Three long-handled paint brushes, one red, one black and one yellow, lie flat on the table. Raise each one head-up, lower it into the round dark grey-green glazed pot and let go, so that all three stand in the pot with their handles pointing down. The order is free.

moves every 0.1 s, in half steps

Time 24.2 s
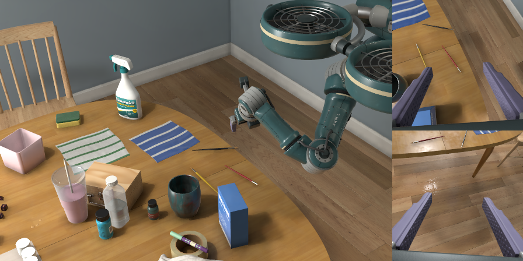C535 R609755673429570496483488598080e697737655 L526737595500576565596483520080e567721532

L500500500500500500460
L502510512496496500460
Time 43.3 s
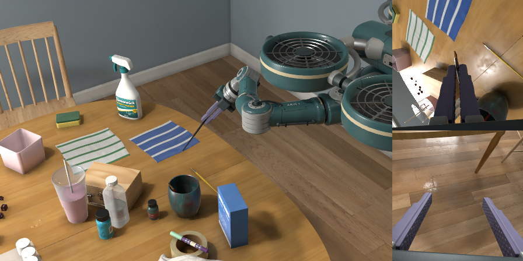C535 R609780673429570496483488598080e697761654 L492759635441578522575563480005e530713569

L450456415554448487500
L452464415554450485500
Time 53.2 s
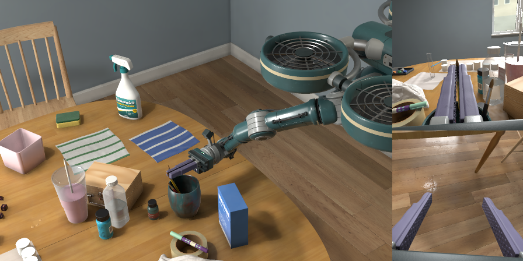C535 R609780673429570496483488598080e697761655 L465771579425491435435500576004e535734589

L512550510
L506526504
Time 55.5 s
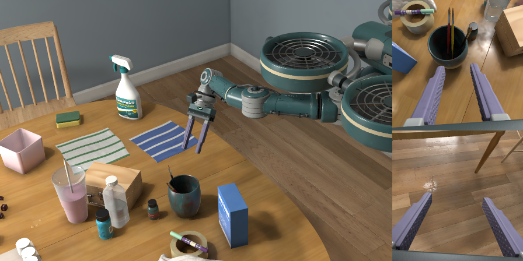C535 R609780673429570496483488598080e697761655 L481767607469581450415500552040e532715590

L504494514
L500500500500500500500
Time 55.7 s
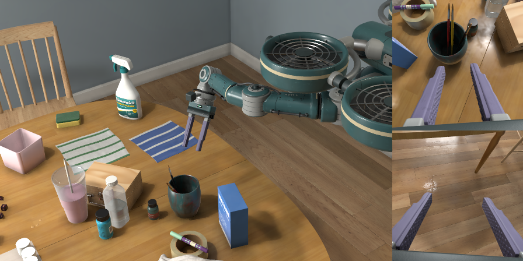C535 R609780673429570496483488598080e697761655 L482767607470582451414499552040e532714591

hold
hold
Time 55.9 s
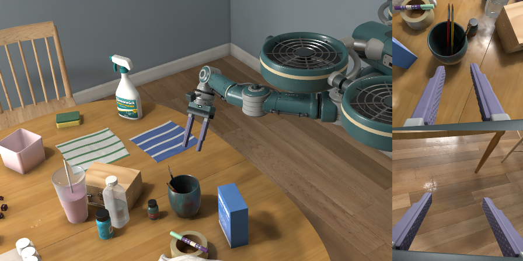C535 R609780673429570496483488598080e697761655 L482767607470582451414500552040e532714592

L500500500
hold
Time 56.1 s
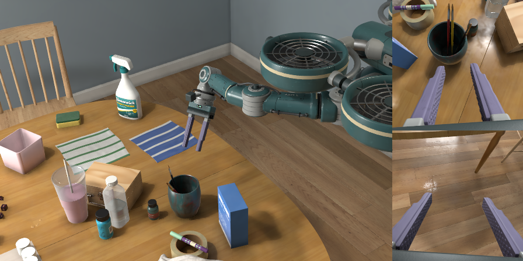C535 R609780673429570496483488598080e697761655 L482767607470582451414500552040e532714592

hold
hold
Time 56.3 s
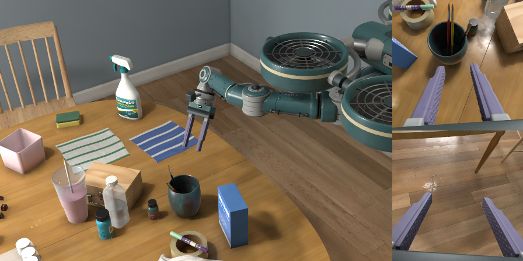C535 R609780673429570496483488598080e697761655 L482767607470582451414500552040e532714592

hold
hold
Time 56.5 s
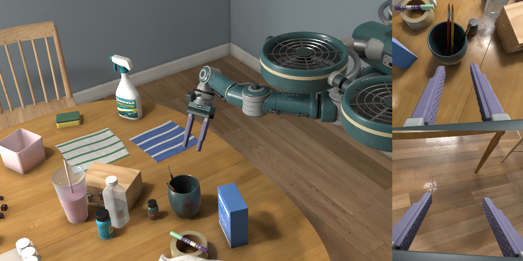C535 R609780673429570496483488598080e697761655 L482767607470582451414500552040e532714592

done
